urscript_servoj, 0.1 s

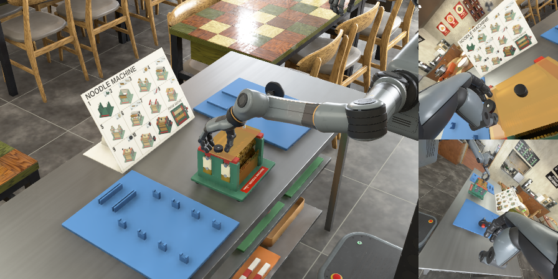R joints 122 110 -104 106 139 -80 -51, 468 -358 344, 0 -1 -100, 33 94 -1, 31, tips 17 23 123, 26 70 125, 6 70 125, -15 70 121. L joints 94 121 -113 126 64 -41 51, 494 473 169, 0 1 -100, -97 -23 0, 36, tips 17 -20 124, 26 -73 125, 6 -73 124, -15 -74 121. Torso joints 640. Base. Camera -263 1582 1172, 47 -66 -59, -81 -58 0
servoj([2.1280, 1.9145, -1.8123, 1.8481, 2.4285, -1.3933, -0.8936]) # right
rq_move(174) # right
set_thumb([0.017, 0.023, 0.123]) # right
set_index([0.026, 0.070, 0.125]) # right
set_middle([0.006, 0.070, 0.125]) # right
set_ring([-0.015, 0.070, 0.121]) # right
servoj([1.6425, 2.1057, -1.9745, 2.2048, 1.1135, -0.7122, 0.8867]) # left
rq_move(159) # left
set_thumb([0.017, -0.020, 0.124]) # left
set_index([0.026, -0.073, 0.125]) # left
set_middle([0.006, -0.073, 0.124]) # left
set_ring([-0.015, -0.074, 0.121]) # left
set_torso([0.640])
set_base([0.000, 0.000, 0.0000])

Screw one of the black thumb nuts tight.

set_index([0.026, 0.071, 0.124]) # right
servoj([1.6156, 2.0496, -1.9621, 2.2486, 0.9069, -0.9387, 1.4094]) # left
set_thumb([0.016, -0.020, 0.124]) # left
set_index([0.025, -0.072, 0.125]) # left
set_middle([0.006, -0.072, 0.124]) # left
set_base([0.000, 0.000, 0.0002])
